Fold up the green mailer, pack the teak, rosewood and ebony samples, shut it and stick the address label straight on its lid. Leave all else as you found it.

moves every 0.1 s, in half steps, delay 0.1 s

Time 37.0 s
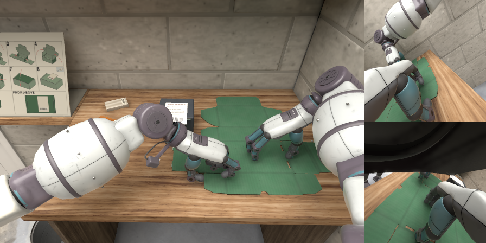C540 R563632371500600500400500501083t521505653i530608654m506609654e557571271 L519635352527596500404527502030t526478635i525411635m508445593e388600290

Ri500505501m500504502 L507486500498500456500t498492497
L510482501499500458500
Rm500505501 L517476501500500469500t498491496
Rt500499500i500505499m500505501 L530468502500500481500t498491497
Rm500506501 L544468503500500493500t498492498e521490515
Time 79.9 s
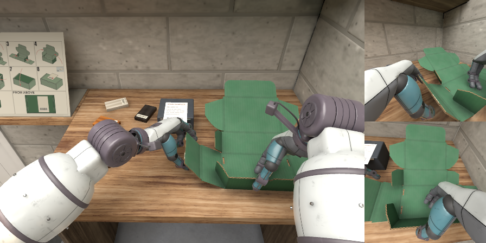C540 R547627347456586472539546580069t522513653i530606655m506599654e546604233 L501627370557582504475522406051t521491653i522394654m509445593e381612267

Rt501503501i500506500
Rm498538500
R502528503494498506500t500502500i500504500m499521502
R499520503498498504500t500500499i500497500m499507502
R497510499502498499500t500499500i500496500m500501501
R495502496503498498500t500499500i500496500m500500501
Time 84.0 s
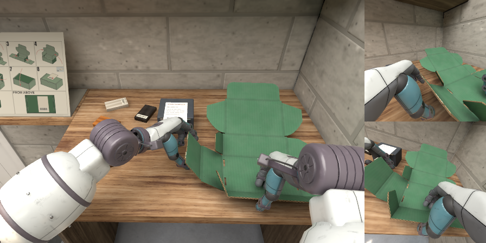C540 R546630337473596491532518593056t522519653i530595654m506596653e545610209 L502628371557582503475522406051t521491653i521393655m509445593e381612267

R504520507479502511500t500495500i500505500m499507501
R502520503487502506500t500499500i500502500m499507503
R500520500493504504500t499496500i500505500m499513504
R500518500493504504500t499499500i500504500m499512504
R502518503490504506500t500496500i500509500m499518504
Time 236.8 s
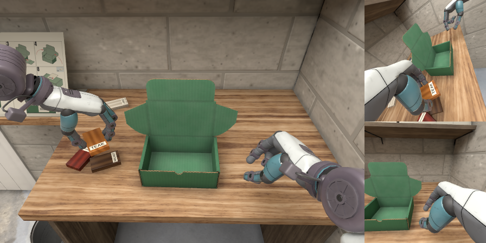C540 R536607339453583529532485594011t521536653i523580655m509554593e551608191 L441608359500600501413500451045t522473653i530408654m506407655e315547302

L608494469499528498500
L611496474500526500500
L613496476500524500500
L611496477500524500500e593518550
L611496477500524500500e594512547
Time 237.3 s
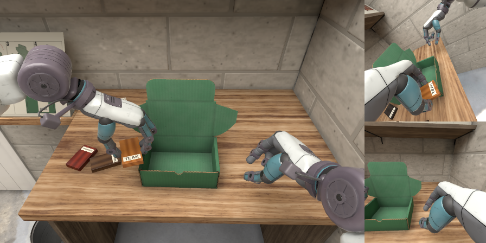C540 R536607339453583529532485594011t521536653i523580655m509554593e551608191 L469607351500600500404500473045t522473653i530408654m506407655e337554315

L609498481499524498500
L599510499499522498500
L582524524500518500500
L547546548502510499500
L518570558
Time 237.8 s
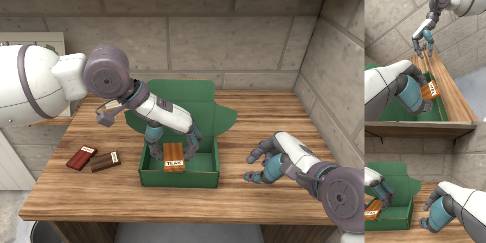C540 R537607339453583529532485594011t521536653i523580655m509554593e551608191 L493609350499600500400499491045t522473653i530408654m506407655e357557322

L500594540
L496600519
L497580502e508528486
L497550499
L498520501502500499500
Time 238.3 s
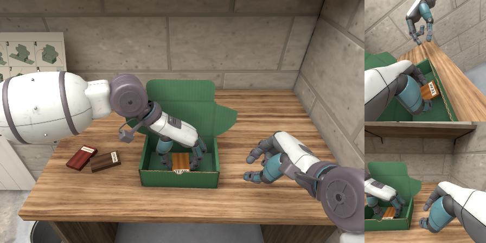C540 R536607339453583529532485594011t521536653i523580655m509554593e551608191 L495631359500600500400500493045t522473653i530408654m506407655e364565320

hold
hold
hold
hold
hold
hold
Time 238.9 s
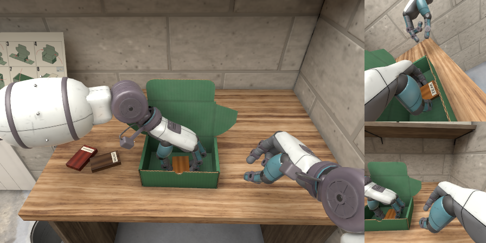C540 R536607339453583529532485594011t521536653i523580655m509554593e551608191 L495632359500600500400500493045t522474653i530408654m506408654e364566319

hold
Lt501485497i500510498m500507498
hold
Lt501490499i500507499m500505499
Lt500496500i500502500m500501500
Lt500501500i500499500m500499500
hold
Li500499500m500499500
Lt500501500i500499500m500499500
Li500498500m500498500
Lt500503500i500496500m500497500
Lt500504500
Li500497500
L500494500t500503500i500498500
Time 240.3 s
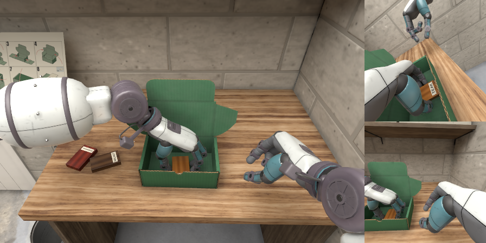C540 R536607339453583529532485594011t521536653i523580655m509554593e551608191 L495632359500600500400500493054t522478653i530403654m506403654e364566319

L502456499t500505500i500497500m500498500
L501414494t500504500i500498500
L500394481i500499500
L496406460498498501500t500502500m500499500
L479430452498494501500i500499500m500498500e462474503
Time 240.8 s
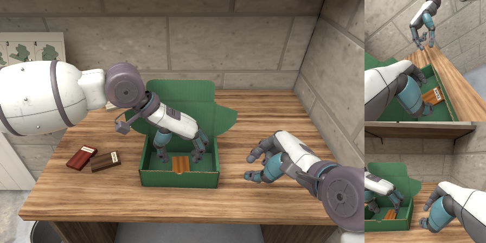C540 R536607339453583529532485594011t521536653i523580655m509554593e551608191 L495616356501600501400501493061t521483653i530401654m506401654e360559322

L459454455498486501500e445480492
L435480480498476501500t500503500i500497500m500497500
L419496504499466498500t500502500i500499500m500499500
L407504521499462498500t500505500i500496500m500496500
L404508524498462501500t500501500i500499500m500499500
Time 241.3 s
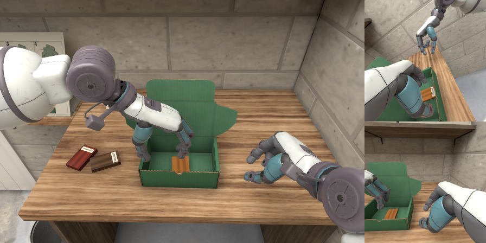C540 R536607339453583529532485594011t521536653i523580655m509554593e551608191 L480608350501600500404501472066t521485653i530399654m506399654e342557316

L403508526499462503500t500504500i500496500m500496500
L404508528501460502500t500501500i500499500m500499500
L404508528500460500500t500504500i500496500m500496500e430486457
L405508525500462500500t500501500i500499500m500499500e433482458
L403508526501462502500t500504500i500496500m500496500e437482457
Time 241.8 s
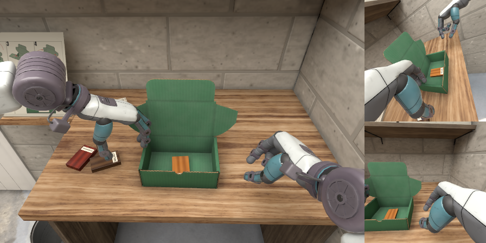C540 R536607339453583529532485594011t521536653i523580655m509554593e551608191 L455609357501600500420500441075t521489653i530394654m506394654e323554304

L402508525501460502500t500501500i500499500m500499500e442484457
L403508526500460500500t500504500i500496500m500496500e444482457
L405508525500462500500t500501500i500499500m500499500
L406508527501462502500t500504500i500497500m500496500
L407510529501462502500t500501500i499500500m500499500
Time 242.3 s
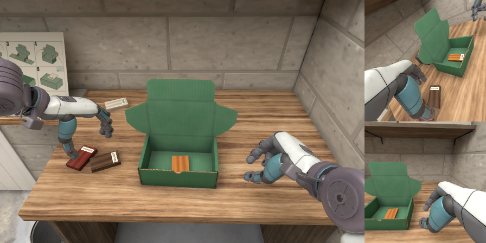C540 R536607339453583529532485594011t521536653i523580655m509554593e551608191 L432611363501600500442500418081t521493653i530391654m506391654e311550295

L423528532499468503500t500504500i500496500m500497500
L446542534499478503500t500506500i500493500m500494500
L475534523501488502500t500508500i500492500m500493500
L492514510
hold
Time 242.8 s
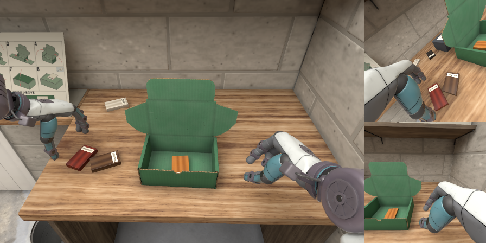C540 R536607339453583529532485594011t521536653i523580655m509554593e551608191 L415618371500600500464500407097t521501653i530383655m506383654e305549289

L502500499
hold
hold
L513530499
L526558496e523530507
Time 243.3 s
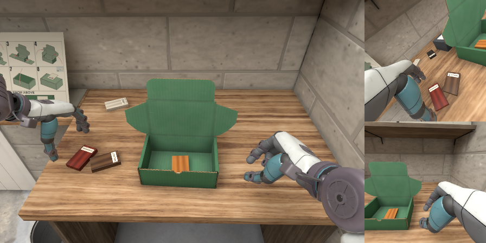C540 R536607339453583529532485594011t521536653i523580655m509554593e551608191 L415618371500600501464500407100t521502653i530382654m506382654e306551289

L523566495
L513548499
L503538498
L501530497
L500518500
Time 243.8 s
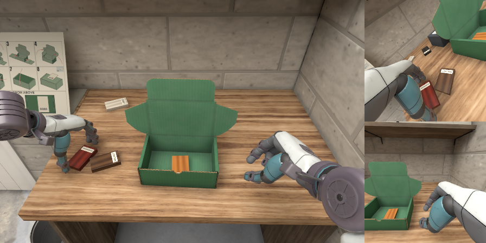C540 R536607339453583529532485594011t521536653i523580655m509554593e551608191 L419632371500600500464500407100t521502653i530382654m506382654e310557289

L500508500
hold
Lt500497500i500502500m500502500
Lt501495500m500501500
Lt501492501i500505501m500503500
Lt501487501i500509501m500506500
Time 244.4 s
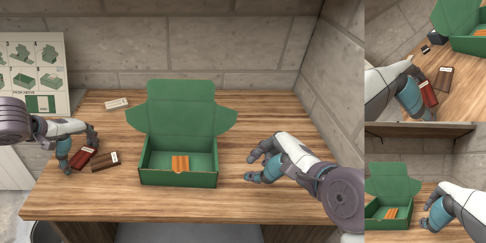C540 R536607339453583529532485594011t521536653i523580655m509554593e551608191 L419633371500600501464501407093t522498653i530384655m506383654e310557289

Lt500487501i500509501m500507500
Lt500485500i500510500m500507500
Lt500489500i500508500
Lt500488500i500509500m500504500
Lt501487500
Lt501484499i500511500m500506500
hold
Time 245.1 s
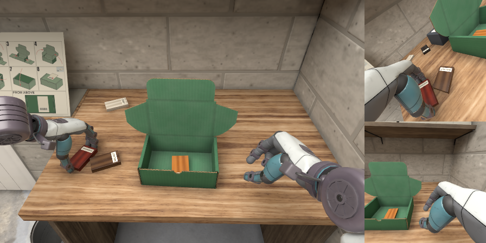C540 R536607339453583529532485594011t521536653i523580655m509554593e551608191 L419633371500600500464500407081t522491654i530390655m506389654e310557289

Lm500506500
hold
hold
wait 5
L500456496
L501410490
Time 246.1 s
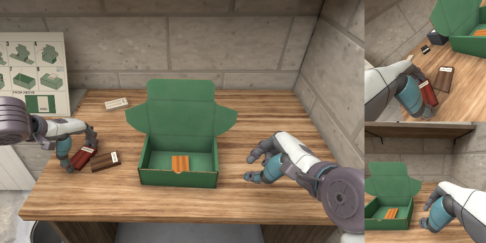C540 R536607339453583529532485594011t521536653i523580655m509554593e551608191 L419633370500600500464500407080t522491654i530391655m506390655e310557289

L508386479e479452508
L517398463500502500500
L537426462498516501500
L557458471497528499500
L578480477497536499500
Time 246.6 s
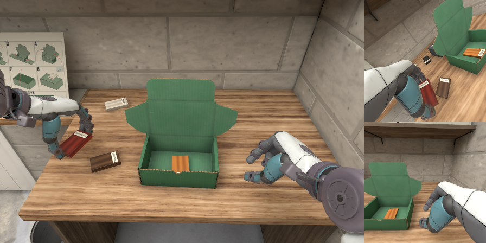C540 R536607339453583529532485594011t521536653i523580655m509554593e551608190 L426609362500600501455501411080t522491654i530391655m506390655e308549292

L589490476499540498500
L594492476500540500500
L594494476500540500500e552514545
L594494476499540498500
L595496478499540498500
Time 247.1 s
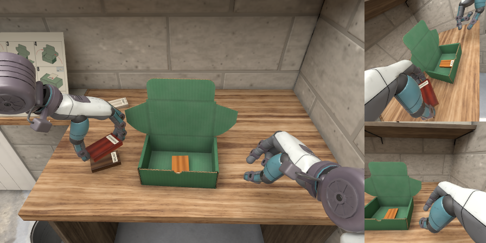C540 R536607339453583529532485594011t521536653i523580655m509554593e551608191 L450607356500600500426500433080t522491654i530391655m506390655e321554303

L595494478499540498500
L594494476500540500500
L594496476500540500500
L594496476499540498500e573502544
L594494476499540498500
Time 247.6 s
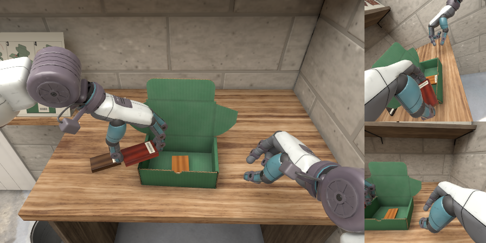C540 R536607339453583529532485594011t521536653i523580655m509554593e551608191 L474606350500600500407500464080t522491654i530391655m506390655e339556314

L592494477499540498500
L587504487499536498500
L575512507499532498500
L546534539500520500500
L520558565
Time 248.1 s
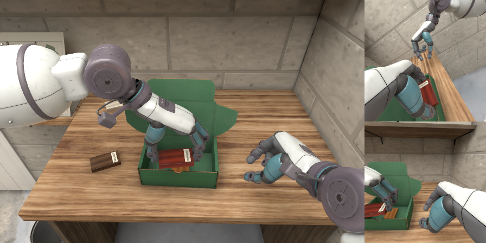C540 R537607339453583529532485594011t521536653i523580655m509554593e551608191 L494608350500600500400500493080t522491654i530391655m506390655e359557323

L504586554
L498598527e515534486
L497580507e505528485
L498550501e501518490
L500520500
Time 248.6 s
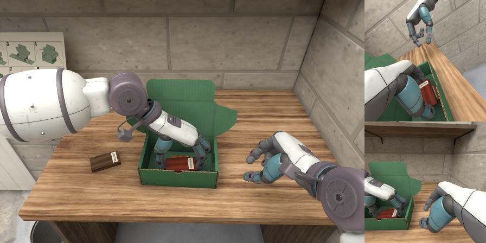C540 R536607339453583529532485594011t521536653i523580655m509554593e551608191 L495628358500600500400500493080t522491654i530391655m506390655e363564320

hold
hold
hold
hold
hold
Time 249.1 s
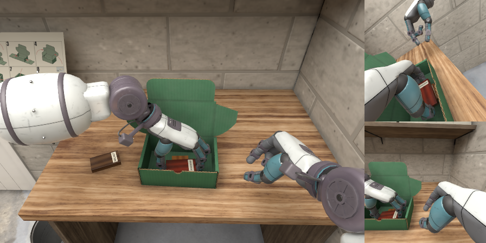C540 R536607339453583529532485594011t521536653i523580655m509554593e551608191 L495629358500600500400500493080t522491654i530391655m506390655e363564320

hold
L499500498
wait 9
Lt501492500i500505500m500503500
Lt500499500i500501500m500501500
Lt500501500i500499500m500499500
hold
hold
Li500499500m500499500
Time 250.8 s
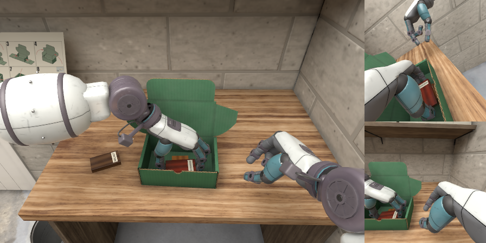C540 R536607339453583529532485594011t521536653i523580655m509554593e551608191 L495629357500600500400500493084t522493654i530389655m506389655e363564320

Lt500503500i500496500m500496500
hold
Lt500503500i500498500m500498500
Lt500503500
L499478498t500504500i500499500m500499500
L498436497
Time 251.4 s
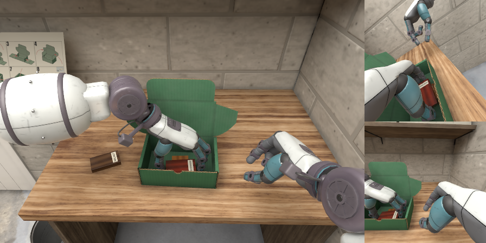C540 R536607339453583529532485594011t521536653i523580655m509554593e551608191 L495629357500600500400500493091t522497654i530386655m506385655e363564320

L499406484t500503500i500498500m500498500
L499406458
L487430446497496499500t500502500
L469452456497486499500
L451474475497476499500e443490484
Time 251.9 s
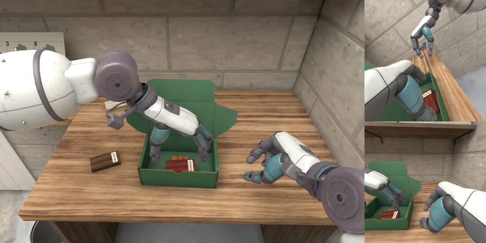C540 R537607339453583529532485594011t521536653i523580655m509554593e551608191 L493608349500600500400501490097t522501654i530384655m506383655e355558321

L444490493497468499500
L438498506496464498500
L435502513496462498500
L431502515497462499500i500499500m500499500
L431502515497462499500
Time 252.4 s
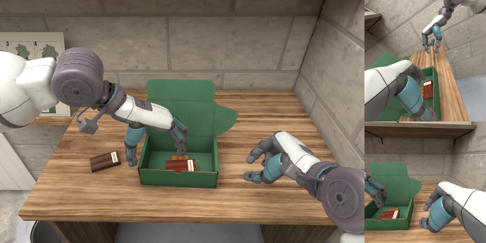C540 R536607339453583529532485594011t521536653i523580655m509554593e551608191 L478606349502600498408501460098t522501654i530384655m506383655e339558314

L431502515499462498500
L433504517499462498500
L431504515497464499500
L431502515497462499500e454490468
L431502515499462498500
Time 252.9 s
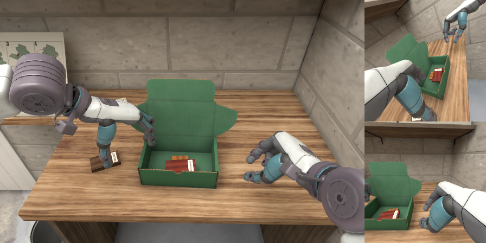C540 R536607339453583529532485594011t521536653i523580655m509554593e551608191 L460607353505600496427501432099t522502654i530383655m506383655e325558304

L433502514499462498500
L434504516497462499500
L439502523498462501500
L449502535498468501500
L455502552498474501500
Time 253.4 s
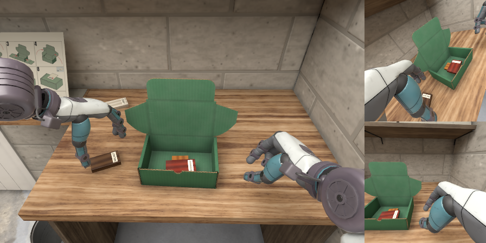C540 R536607339453583529532485594011t521536653i523580655m509554593e551608191 L443607358508600497454501411099t522502654i530383655m506383655e317557297

L469502574498484501500
L485502595500492500500e519492526
L498502605
L503500609
L512500608
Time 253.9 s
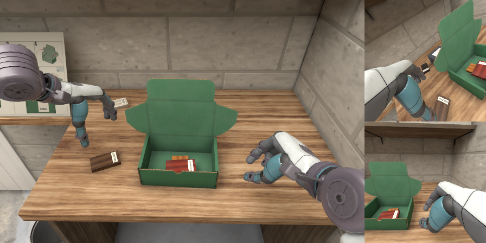C540 R536607339453583529532485594011t521536653i523580655m509554593e551608191 L438608380508600496464500407099t522502654i530383655m506383655e323556303

L520504606
L534510602e568504547
L547512596
L556514592
L561518589
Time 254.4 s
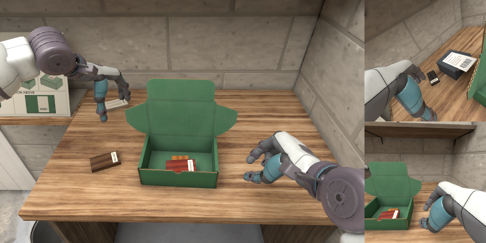C540 R536607339453583529532485594011t521536653i523580655m509554593e551608191 L445610406508600496464499407099t522502654i530383655m506383655e342557315

L557528585
L546544580
L529544557
L514524526
L504504507
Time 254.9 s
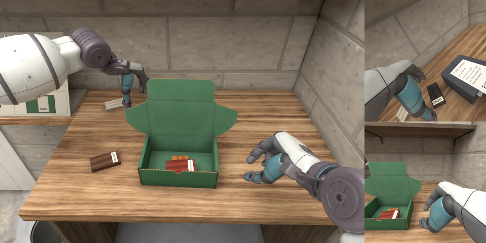C540 R537608339453583529532485594011t521536653i523580655m509554593e551608191 L457618425508600496464499407099t522501654i530383655m506382655e361559322

L499500498
hold
hold
hold
L501502502e500492504
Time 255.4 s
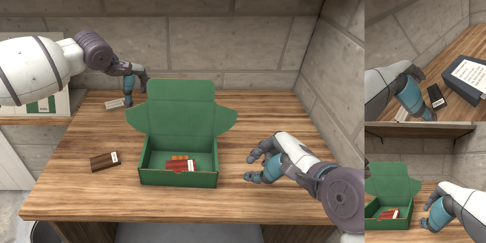C540 R536607339453583529532485594011t521536653i523580655m509554593e551608191 L457618425508600497464500407099t522501654i530383655m506382655e360560322

hold
hold
hold
hold
L515528498503500508500
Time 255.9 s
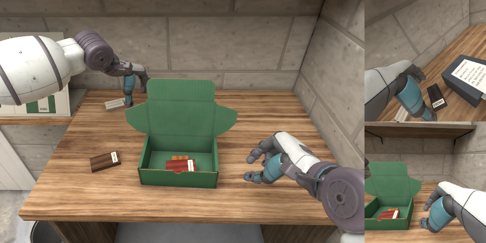C540 R536607339453583529532485594011t521536653i523580655m509554593e551608191 L457619426508600497464500407099t522501654i530383655m506382655e360559322

L527556494504500514500
L528564492504500514500
L517546496
L506532498
L499532498
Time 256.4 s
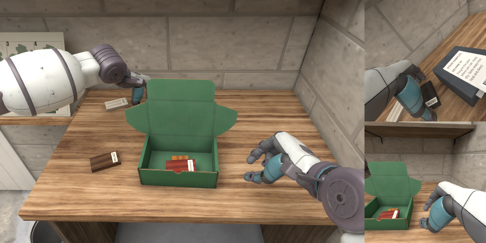C540 R537607339453583529532485594011t521536653i523580655m509554593e551608191 L462630425500600500464500407099t522501654i530383655m506382655e368563322

L497520499
hold
hold
Lm500502500
Lt500501500i500498500m500501500
